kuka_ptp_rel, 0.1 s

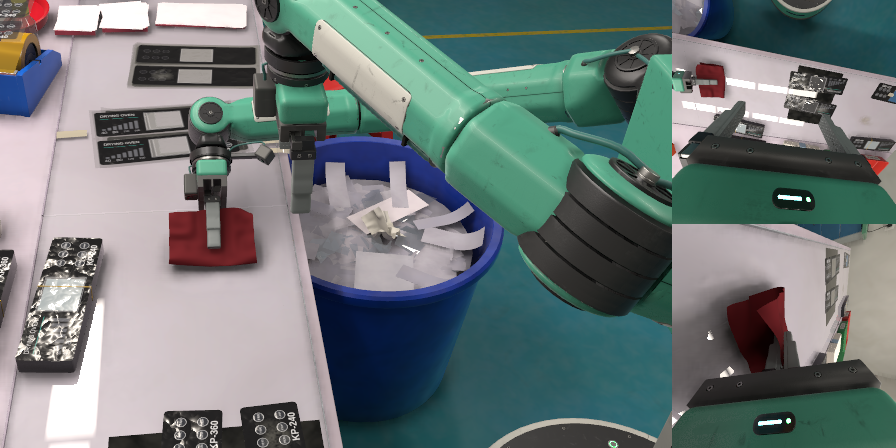R joints 52 41 -44 57 115 -85 2, 700 -312 774, 2 85 -53, 0 53 85, 2. L joints 119 8 -98 70 -62 97 -119, 616 -28 1121, 0 0 -100, 0 100 0, 110. Torso joints 526. Camera 725 739 1679, -16 -76 -63, -99 15 7

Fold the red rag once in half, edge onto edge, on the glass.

R: PTP_REL {A1 1.68, A2 0.89, A3 -2.55, A4 1.99, A5 -1.93, A6 0.74, A7 2.51}
R: GRIP(16.8)
L: PTP_REL {A1 0.01, A2 -0.03, A3 0.01, A4 -0.06, A5 0.01, A6 0.03, A7 -0.03}
